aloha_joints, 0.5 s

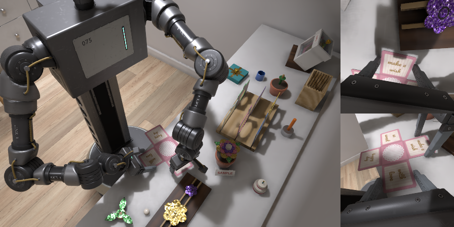R joints 20 33 -44 112 -58 -22 -140, 381 -56 815, 11 74 -66, 99 -14 0, 86. L joints 85 -4 -123 71 -60 15 -19, 496 36 814, -17 2 -98, -12 -99 0, 86. Torso joints 780. Camera 823 -320 1806, -45 40 -80, 67 74 0
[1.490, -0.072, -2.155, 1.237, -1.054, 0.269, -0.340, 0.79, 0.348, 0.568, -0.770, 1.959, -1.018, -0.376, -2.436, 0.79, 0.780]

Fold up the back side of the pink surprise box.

[1.512, -0.062, -2.138, 1.269, -1.070, 0.271, -0.325, 0.74, 0.348, 0.566, -0.773, 1.955, -1.020, -0.382, -2.437, 0.74, 0.779]
